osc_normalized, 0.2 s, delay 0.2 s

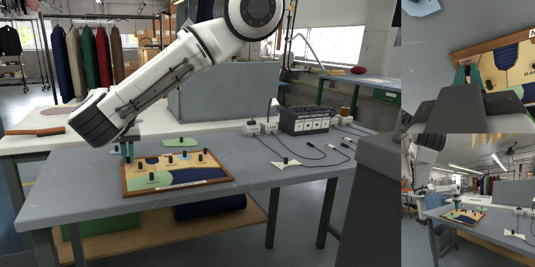R 742 213 889, 0 0 -100, -17 -99 0, 13. Base. Camera -170 281 1295, 88 -33 -33, -35 -94 1

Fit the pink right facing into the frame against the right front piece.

[0.000, 0.000, 0.000, 0.000, 0.000, 0.000, 0.42, 0.000, 0.000, 0.000]
